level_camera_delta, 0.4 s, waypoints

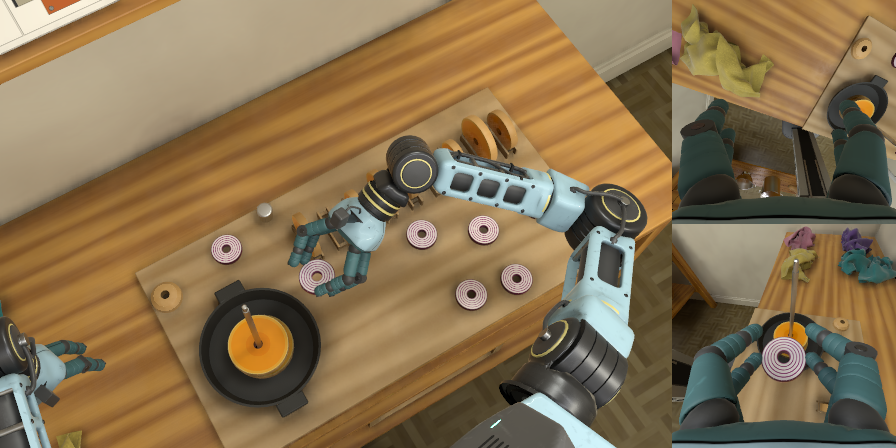R -51 1173 414, -64 54 -55, -65 1 76, 43, tips 19 -30 131, 19 30 131, -19 32 131, -19 -33 131. L -399 1115 223, 0 100 0, 62 0 78, 112, tips 19 66 131, 19 -66 131, -19 -66 131, -19 66 131. Base. Camera 1408, -2 92 39, 100 2 0

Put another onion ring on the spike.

R430430460499500502501t500500500i500500500m500487497r500514497 L499500500500500500500 B500500501
